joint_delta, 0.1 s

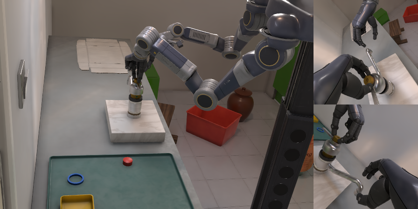R joints 70 46 -78 94 71 -49 -30, 548 -209 201, 27 21 -94, 74 57 34, 46, tips 15 17 124, 24 77 125, 7 77 125, -10 40 66, -21 39 60. L joints -28 45 16 77 17 -96 -46, 534 -37 226, 0 0 -100, -41 91 0, 19, tips 15 -31 124, 23 -64 125, 6 -65 125, -10 -41 59, -21 -40 54. Torso joints 694. Base. Camera 375 1434 884, 4 -89 -46, -99 -11 11

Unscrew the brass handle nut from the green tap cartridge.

R498500500497500501499501t500499500i500500500m500500500r500500501l500500501 L418448515590321574787484t501484495i499507498m500508497r500499498l500499498 B500500500
